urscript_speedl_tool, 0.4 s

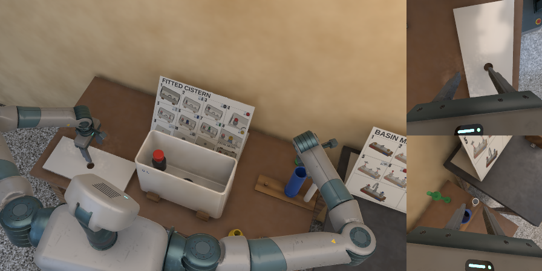R 470 1383 686, 37 93 6, 8 3 -100, 53. L -404 1575 870, 0 100 0, -36 0 -93, 85. Base. Camera 1643, 3 85 52, 100 -4 0

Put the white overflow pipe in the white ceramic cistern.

speedl(in_tool([0.001, 0.001, 0.011, -0.03, 0.01, 0.02]), a=5) # right
rq_move(150) # right
speedl(in_tool([0.000, 0.000, 0.000, 0.00, 0.00, 0.00]), a=5) # left
rq_move(86) # left
set_base([0.000, 0.000, 0.000])
